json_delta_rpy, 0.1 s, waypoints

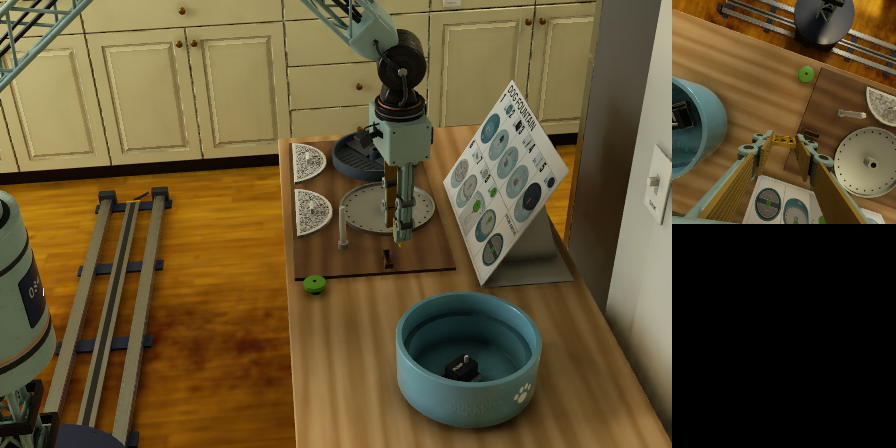R 876 -63 161, 0 1 -100, -18 98 1, 42. Base. Camera 649 -1434 1079, 6 83 -55, 99 -10 -3

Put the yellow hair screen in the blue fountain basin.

{"arm": {"position": {"x": 9.0, "y": -75.3, "z": 3.2}, "rotation": {"roll": -0.3, "pitch": 0.2, "yaw": 2.0}, "grip": 0.19}, "base": {"forward": 0.2, "left": 0.6, "turn_left": 0.0}}
